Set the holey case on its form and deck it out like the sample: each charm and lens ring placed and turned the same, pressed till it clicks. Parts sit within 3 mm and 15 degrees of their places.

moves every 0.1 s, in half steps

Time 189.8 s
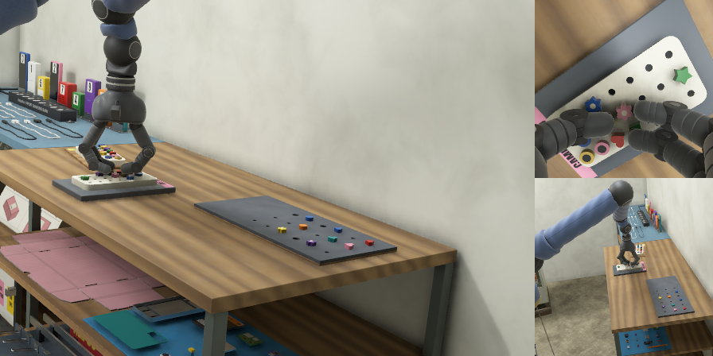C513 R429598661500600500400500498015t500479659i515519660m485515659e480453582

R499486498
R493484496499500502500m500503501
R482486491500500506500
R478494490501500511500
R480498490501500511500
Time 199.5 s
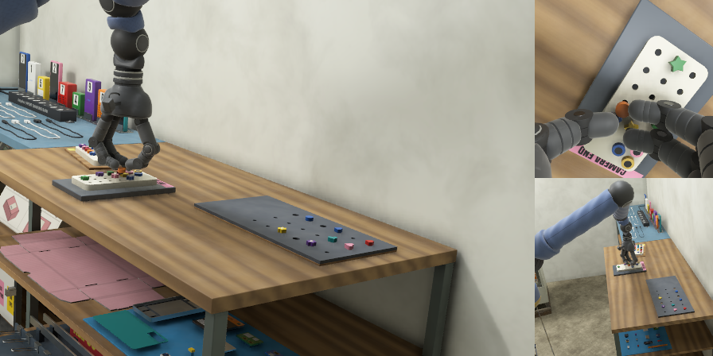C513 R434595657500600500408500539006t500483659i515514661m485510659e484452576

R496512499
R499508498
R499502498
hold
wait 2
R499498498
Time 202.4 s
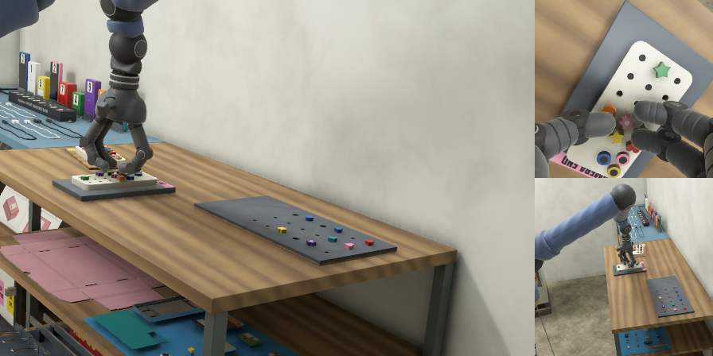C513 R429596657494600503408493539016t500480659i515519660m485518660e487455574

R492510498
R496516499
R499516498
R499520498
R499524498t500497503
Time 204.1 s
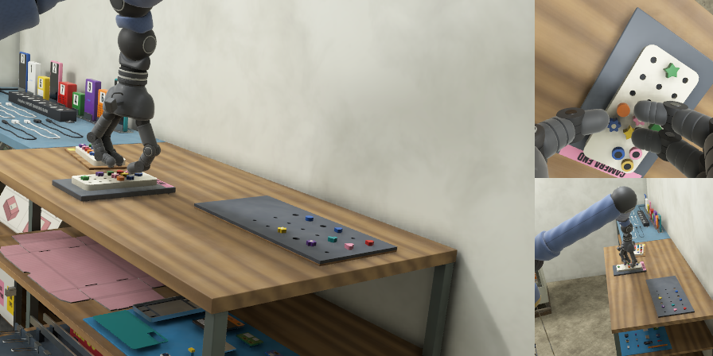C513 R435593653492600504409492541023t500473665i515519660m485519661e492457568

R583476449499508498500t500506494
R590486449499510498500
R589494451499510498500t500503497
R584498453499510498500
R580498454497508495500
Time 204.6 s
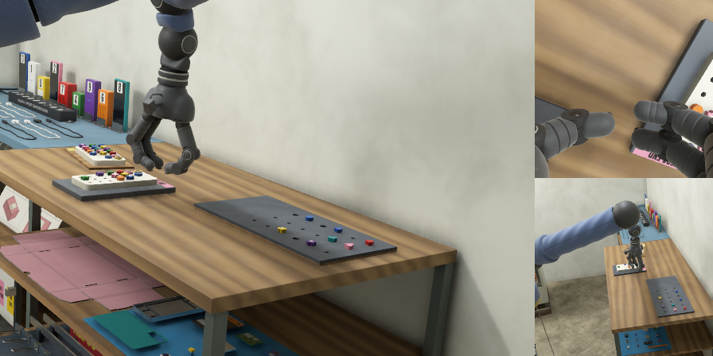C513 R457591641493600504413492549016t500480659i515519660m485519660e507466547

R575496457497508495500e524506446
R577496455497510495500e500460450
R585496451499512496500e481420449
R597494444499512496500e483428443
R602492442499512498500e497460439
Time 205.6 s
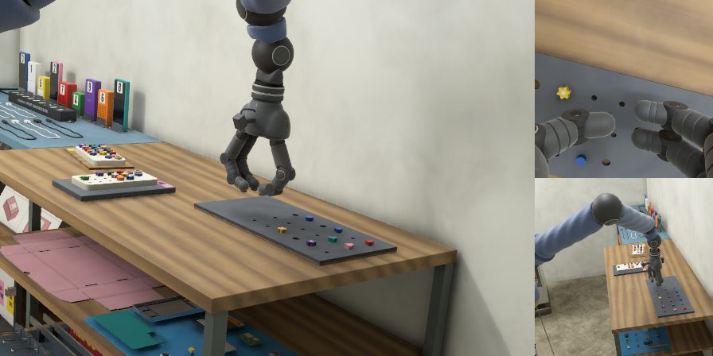C513 R503591614497600502424496565016t500480658i515519660m485519661e508450515

R600496441499512496500
R602498442499512498500e496486472
R599502443499512498500
R597508444497512497500
R585518449497510497500
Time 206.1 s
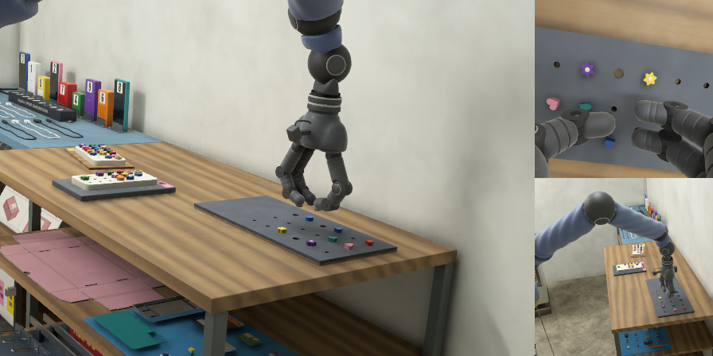C513 R532592598498600500432499574016t500480658i515519660m485519661e507446506

R570530458499508498500
R546536471
R526536482501504498500
R509528492
R501520498
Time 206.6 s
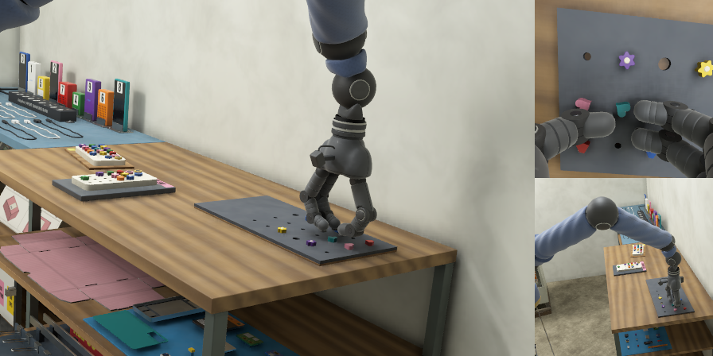C513 R541601593499600500435499576016t500480658i515519660m485519661e509450505

R496512499
R499506498
R499500498
R499498498
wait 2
R499496498500498500500t500504500i500495500m500494500
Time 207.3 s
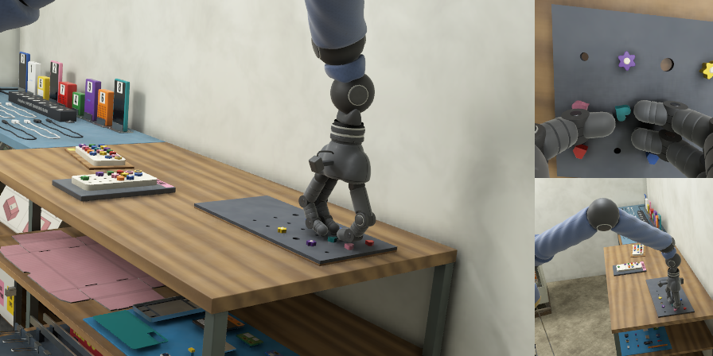C513 R541603593499600500435499576016t500480658i515519660m485519661e510452506

R499498498500496500500
R499498498501496498500t500504500i500495500
Rt500503500i500495500m500494499
Rt500503500i500495500m500494499
R497496497t500498500i500500499m500495500
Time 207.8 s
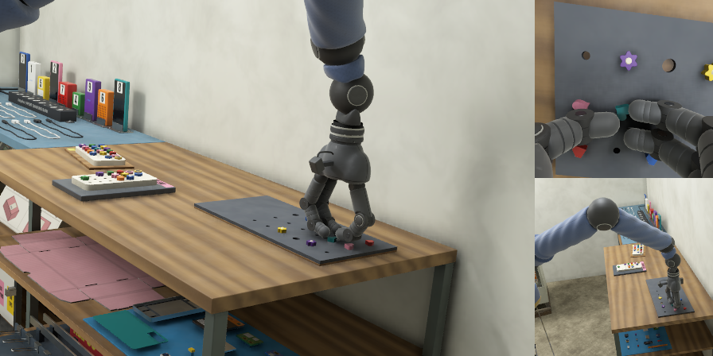C513 R541603593500600500433500575005t500484659i515514661m485510660e510451506

Rt500501499i500498499m500501500
Rm500502500
Rt500503499i500497499m500500499
hold
hold
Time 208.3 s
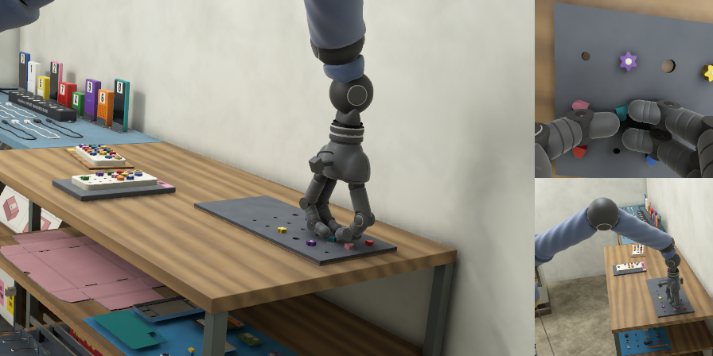C513 R541603593500600500433500575005t500484659i515513661m485509659e510451506

hold
hold
hold
hold
R498480499
R496460501
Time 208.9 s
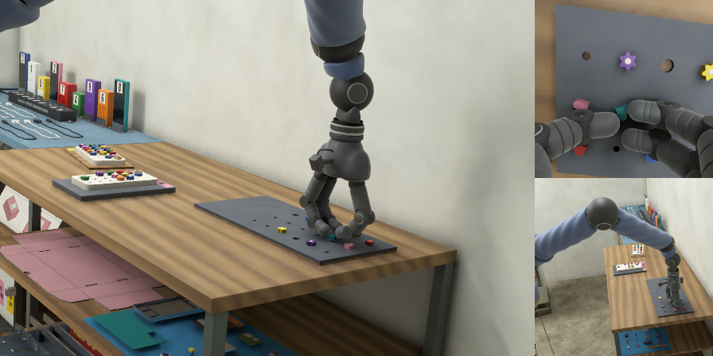C513 R541601593500600500433500575004t500484659i515513661m485509659e509451506

R486448504500504500500
R472450511500508500500
R450458523499514502500
R427470535499518502500
R410484545500522500500e507516527
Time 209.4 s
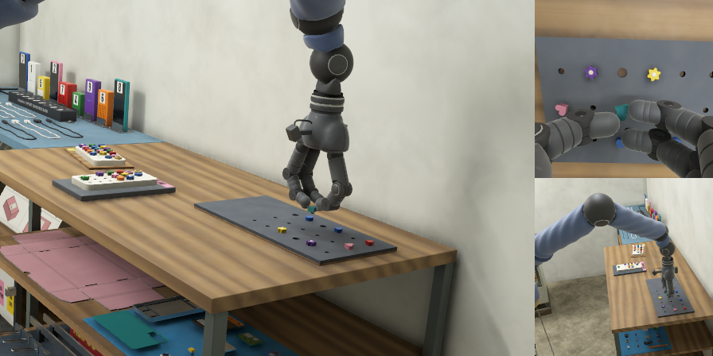C513 R529591599500600500442500581004t500484659i515513661m485509659e507447505

R405490550500524500500
R400494551500528500500
R401496549499528502500
R403498549499528502500
R403496549499530502500
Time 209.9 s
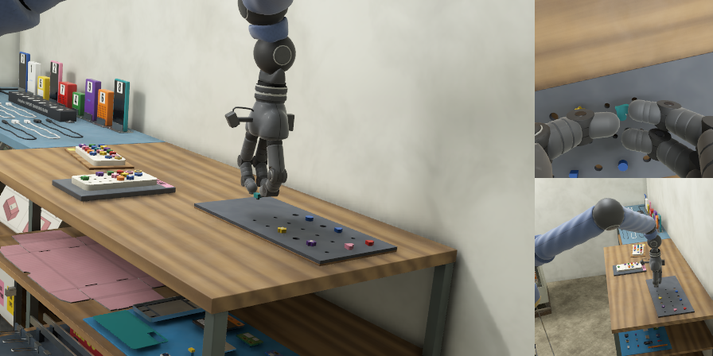C513 R504591613500600500464500593004t500484659i515513661m485509659e510454513

R400496551500530500500e514546554
R398496550502530501500e511546557
R405496548501530502500
R408496546499530502500
R418500539499526502500e510562559
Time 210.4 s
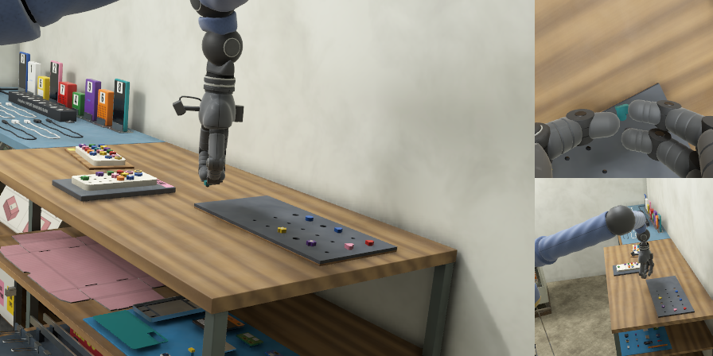C513 R479590627500600499491501600004t500484659i515513661m485509659e513465528

R427498535502522501500e506552552
R437496530502518501500
R437494530500518500500
R435496531499520502500e467466557
R434498533501520502500e452438559
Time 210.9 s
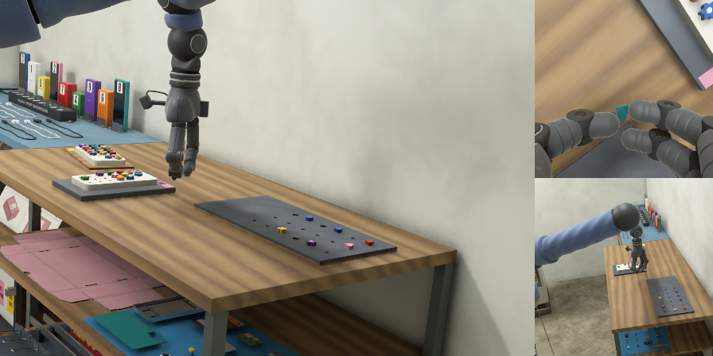C513 R463591636500600499509501600004t500484659i515513661m485509659e509467543

R427496535502520501500e446440564
R418496539502522501500e449462569
R410496545501524502500
R408496546501526502500
R408500546501524502500e453498576
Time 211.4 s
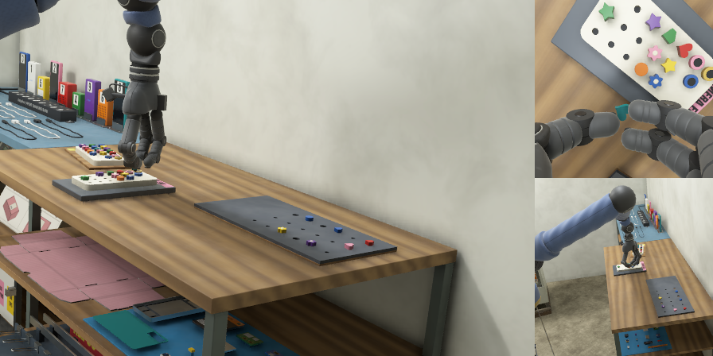C513 R444591647500600499528501596004t500484659i515513661m485509659e494454563

R418504541501520502500e460508568
R432508535501516502500e465510557
R447512524502512501500
R465514515502508501500
R481514507
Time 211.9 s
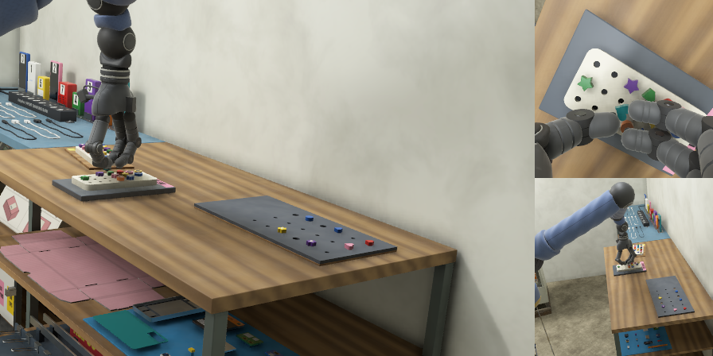C513 R427595656500600499541500591004t500484659i515513661m485509659e484454578

R494514500501502502500
R501510498
R501504498
hold
hold
hold
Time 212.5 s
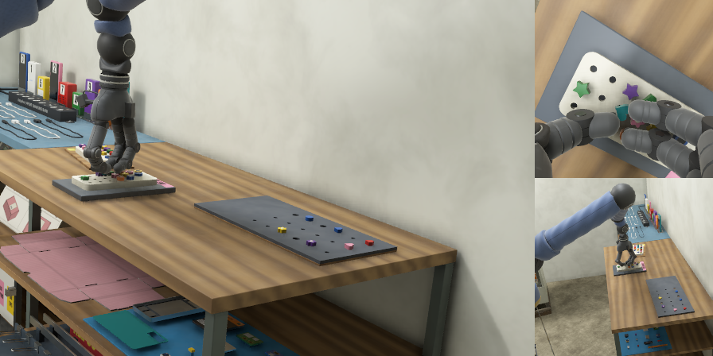C513 R427597656499600500542500591004t500484659i515513661m485509659e484456579

R499498496
hold
R499498496
hold
R499500498
R499502498
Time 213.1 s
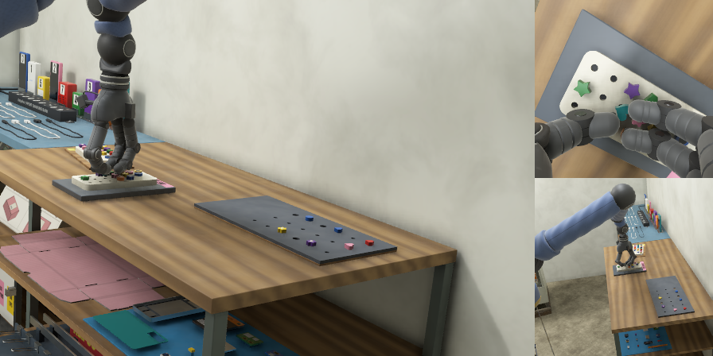C513 R427597656499600500542500591004t500484659i515513661m485509659e484456579

R499502498
R499500498
hold
hold
hold
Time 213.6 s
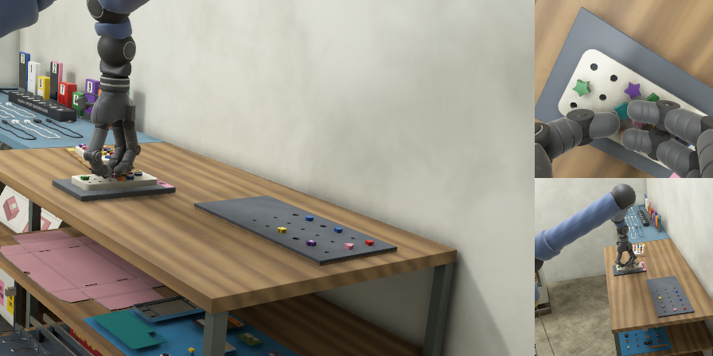C513 R427598655499600500542500591004t500484659i515512660m485509659e484456579

R492498498500506500500e529550502
R492498498500512500500e552596500
R488504499500512500500e550612506
R481506501e536606512
R481504501500504500500e530602513
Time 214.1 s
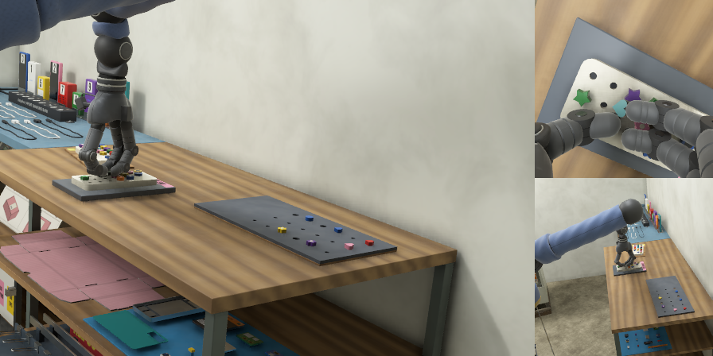C513 R425599656499600500547500588002t500485658i515511659m485509659e493476580

R492500500500506500500e527598506
R507498498500508500500e528592496
R516494496501506498500e526578491
R516494496500504500500e517550490
Re507524498
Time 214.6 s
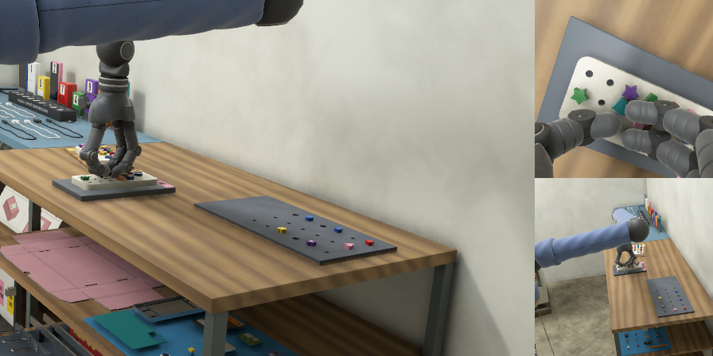C513 R427598656499600500552500586001t500486658i515510659m485509659e500496578

R499496498498502499500
Rt500504501i500496501m500498501
hold
Rt500504501
Rt500501499i500499499
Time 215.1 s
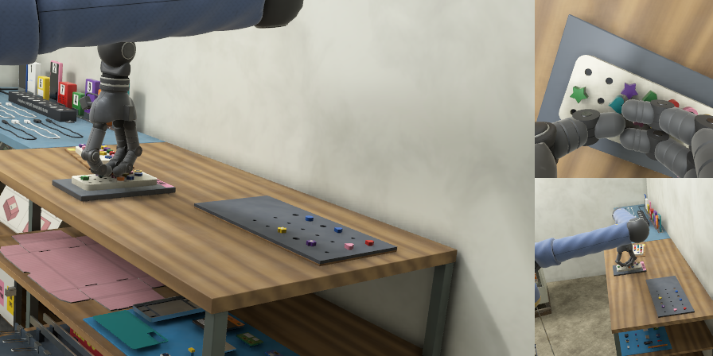C513 R427598655499600499553501585000t500490659i515507660m485507660e500496579

Rt500501499i500499500m500498500
Rt500501499i500499500
R499496498i500499500
R499490498t500498500i500502500m500502500
R499482498t500494500i500508500m500508500
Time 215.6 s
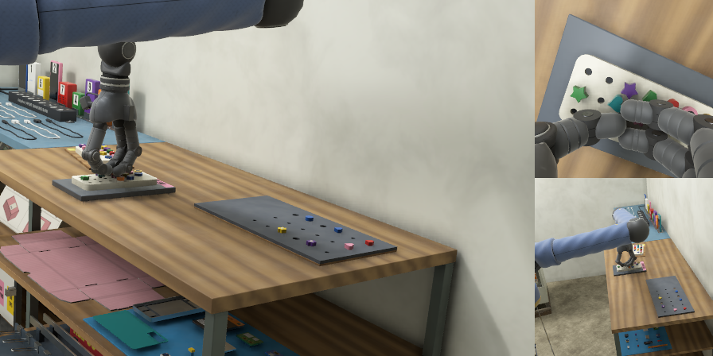C513 R427598655499600499553501585000t500490658i515506660m485506660e500496578

R499480498502492501500t500490500i500512500m500512500
R499484498502484501500m500511500
R499488498500474500500e496478499
R496490499501468498500m500503500e489456501
R496492499501462498500e487448501
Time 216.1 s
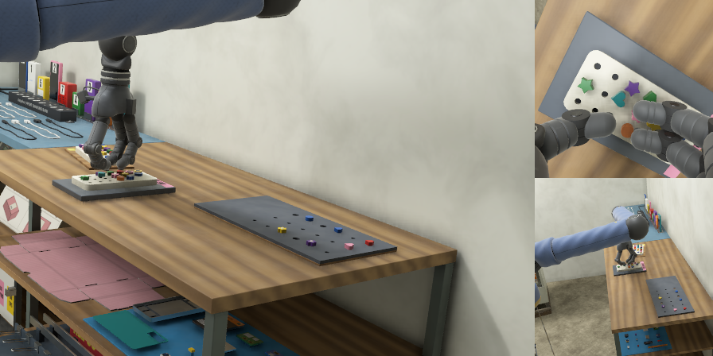C513 R427595656499600500537500593015t500481658i515518660m485518660e499490578

R497494497500462500500e488452499
R496494499500462500500e485450500
R496492499500462500500e481446501
R494494498500460500500e479442500
R494494498502462501500e477442500
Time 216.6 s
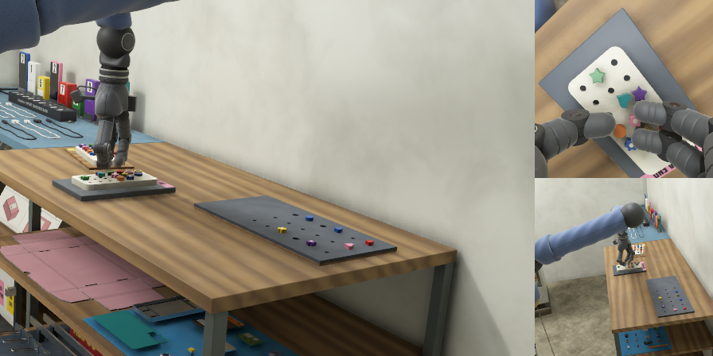C513 R426594656499600499503501600016t500480658i515518660m485519660e495476578

R496494499502462501500e477446500
R497494497500462500500
R497494497500462500500
R496496499500462500500
R496496499500462500500
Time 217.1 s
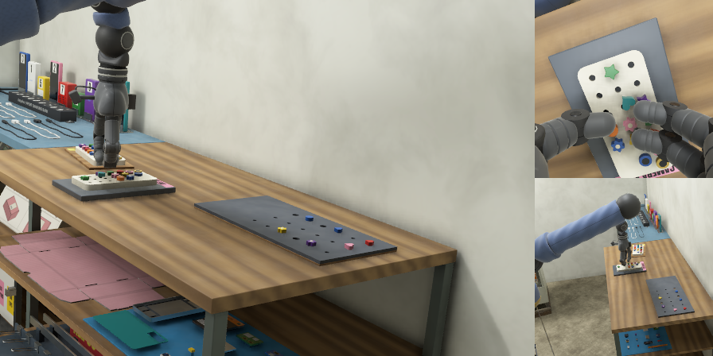C513 R426594656499600500469500595016t500480658i515518660m485519660e491467578

R494496498501462498500
R494494498502462499500
R496494499502462501500
R496494499500462500500
R496496499500462500500
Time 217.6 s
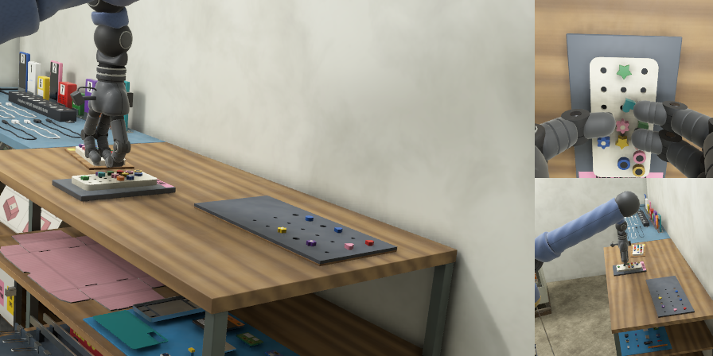C513 R425593656499600500438500578016t500480658i515518660m485519660e489464578

R494496498500462500500
R496496499500462500500e499502504
R496496499500462500500
R496496499500462500500
R494496498500462500500
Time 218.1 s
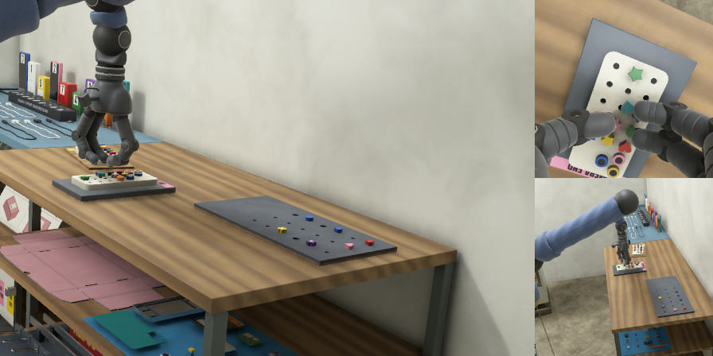C513 R424593656499600499417500555016t500480658i515518660m485519660e488462579

R494494498502462501500
R494496498502460499500
R497496497501460498500
R496496499500462500500
R496496499500462500500
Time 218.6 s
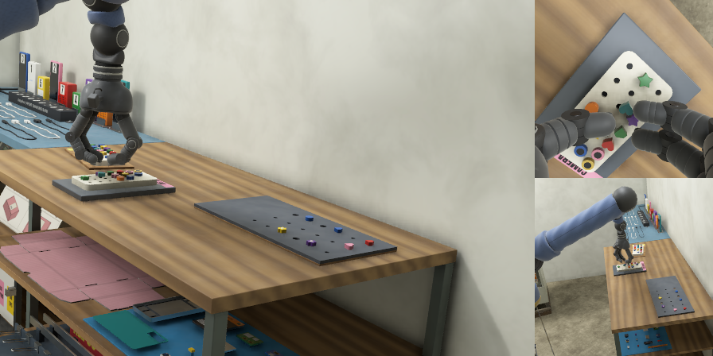C513 R423593657499600500402500519016t500480658i515518660m485519660e486459579

R496494499500462500500e497502503
R494494498500462500500
R494496498500462500500
R494496500502462501500
R496496499502462501500
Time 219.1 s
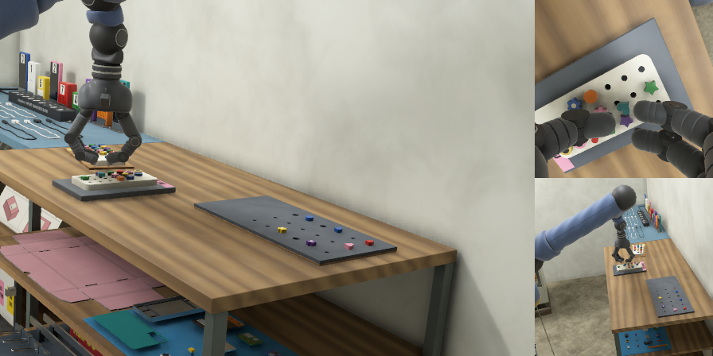C513 R422593657499600500401499484016t500480658i515518660m485519660e484458580

R496496499500462500500
R496494499501462498500
R494496498501462498500
R494496498500462500500
R494496498500462500500
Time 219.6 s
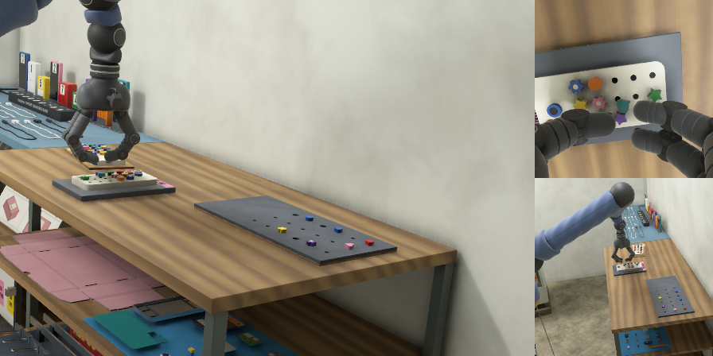C513 R421592657500600500412499452016t500480658i515518660m485519660e482455581

R496496499500462500500
R494496498502462501500e497500503
R494494498502462501500
R494494498500462500500
R494496498500462500500
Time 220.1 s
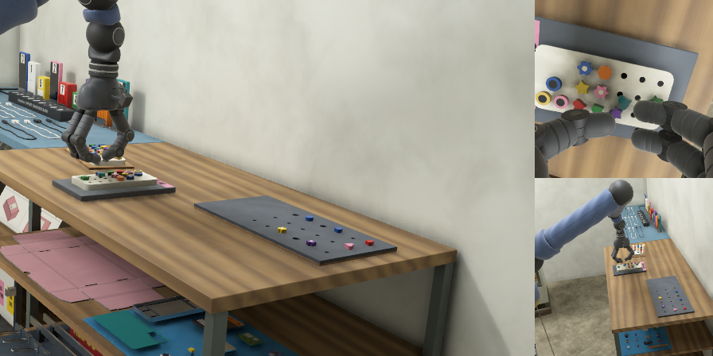C513 R421592657499600500432499427016t500480658i515518660m485519660e480452581

R494496500500464500500
R496496499500476500500
hold
hold
hold
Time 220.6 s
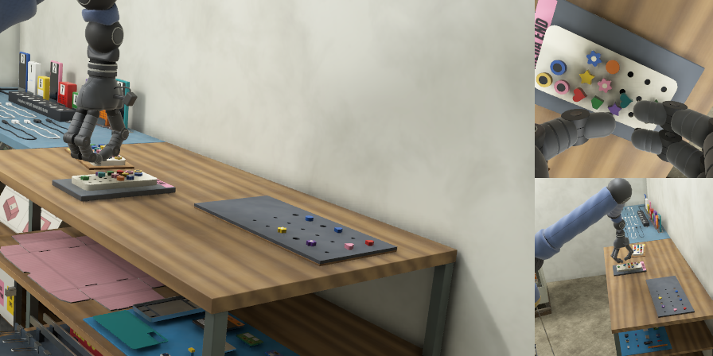C513 R420592658499600499449499414016t500480658i515518660m485519660e478451581

R497500495502486499500
R498502493502474499500
R498502493501466498500e501504502
R500504494500464500500
R500506494500462500500
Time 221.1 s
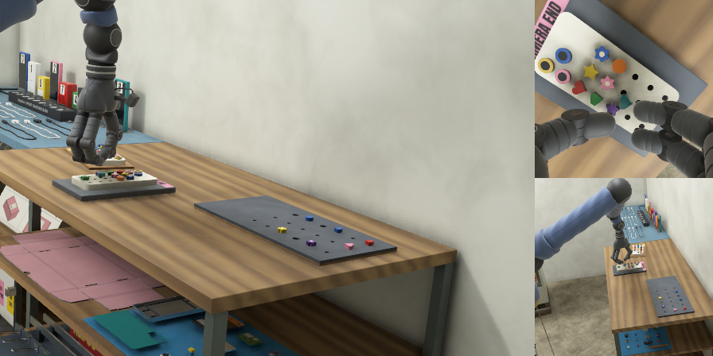C513 R420593657500600500469500405016t500480658i515518660m485519660e478450581

R500504494500462500500
R498502493501462498500
R498504493502464499500
R500504494502464501500
R499506496500466500500
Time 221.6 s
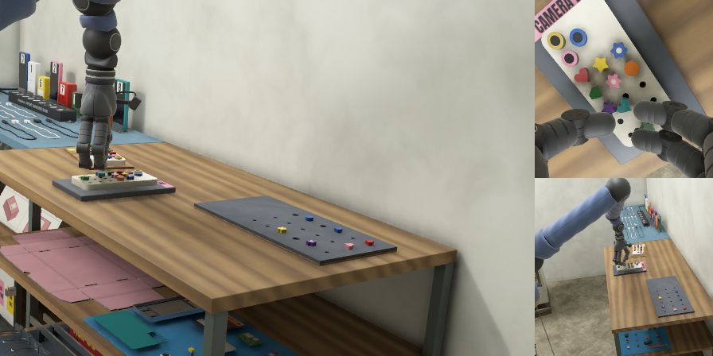C513 R420595656500600501503501400016t500480658i515518660m485519660e477449581

R499506498500480500500
R499506498
hold
R499498498
hold
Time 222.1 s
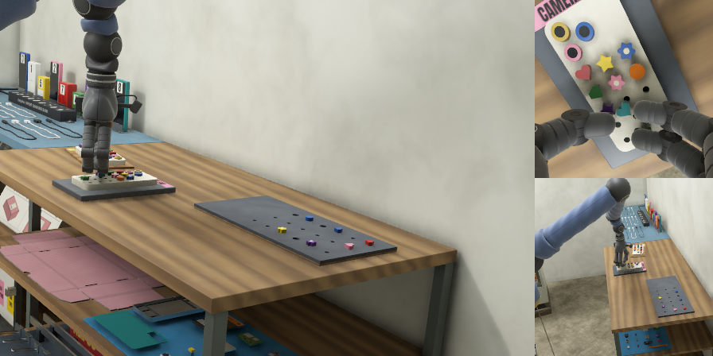C513 R420597656500600500511500401016t500480658i515518660m485519660e476449582

hold
R499498498
R499500498
R499502498
R499502498
hold
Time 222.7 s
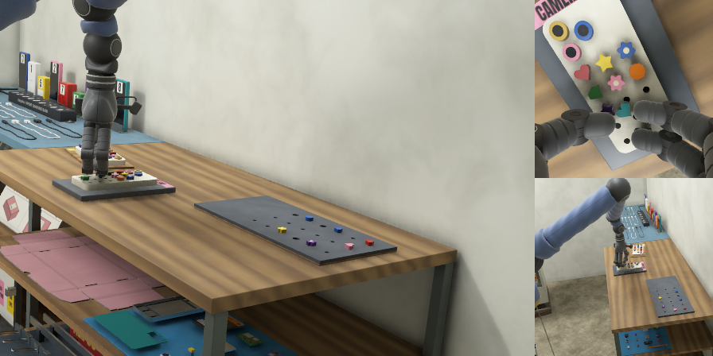C513 R420598656500600500511500401016t500480658i515518660m485519660e476449583

R499498498
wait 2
Rt500506500i500495500m500495500
R499498498
Ri500495500m500495500
Rt500503500i500495500m500495500
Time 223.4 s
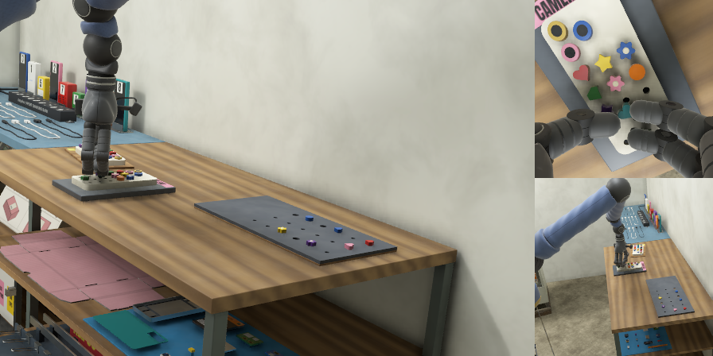C513 R420598655500600500511500401007t500485659i515515660m485514660e476449583

Rt500498500i500500499m500495500
Ri500500499m500495500
Rt500500499i500499499m500498500
Rt500502499i500498499m500500499
hold
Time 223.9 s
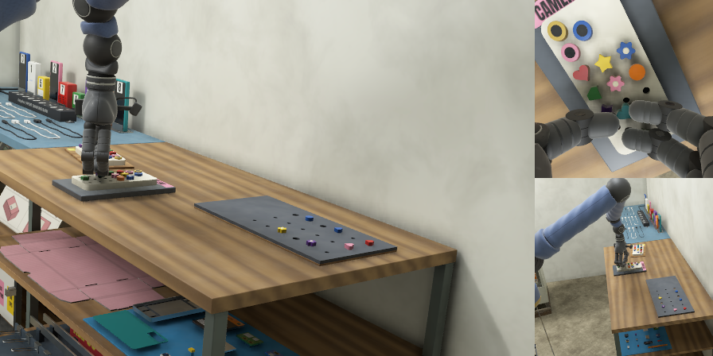C513 R420598655500600500511500401005t500484658i515514660m485509660e476449583

Rt500501500i500499500m500499500
hold
Rt500501499
Rt500502499i500498499m500499500
hold
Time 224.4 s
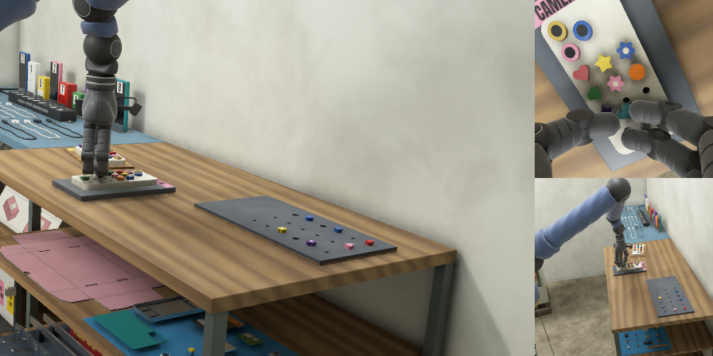C513 R420598655500600500511501401004t500484658i515514660m485508660e476449583

hold
R499492498500506500500
R501490498500514500500
R504490501500526500500
R506494500500534500500
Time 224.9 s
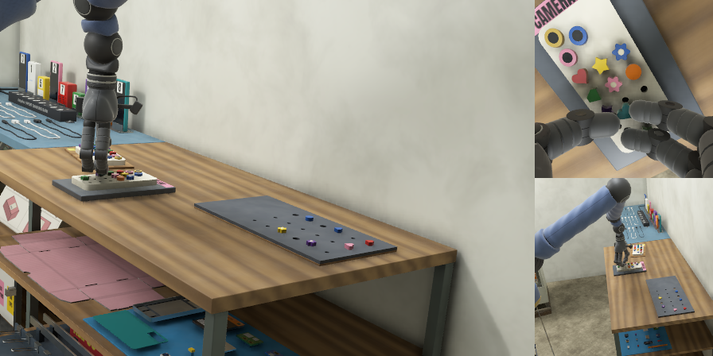C513 R421597656500600500504500400004t500485658i515514660m485508660e477449582

R508496500500538500500
R508496500500538500500
R506498502500534500500
R504500499500528500500
R502500499
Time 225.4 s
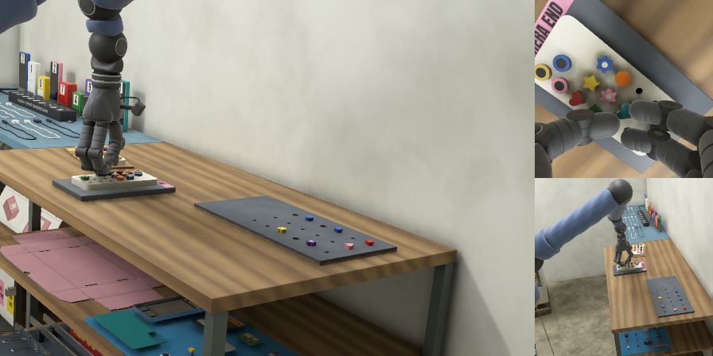C513 R423597656500600500470500405004t500485658i515514660m485508660e479452581

R501496498501504498500
R499496498
hold
hold
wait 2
R498498499
